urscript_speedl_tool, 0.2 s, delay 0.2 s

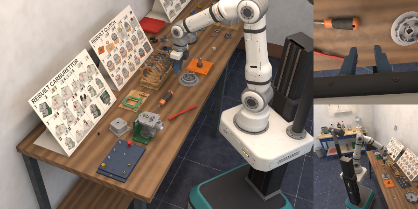R 108 1115 1537, -1 100 0, 44 1 90, 30. Base. Camera 2119, 0 66 75, 100 0 0

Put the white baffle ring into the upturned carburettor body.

speedl(in_tool([-0.011, 0.235, 0.021, 0.00, 0.00, 0.00]), a=5)
rq_move(185)
set_base([0.000, 0.000, 0.00])
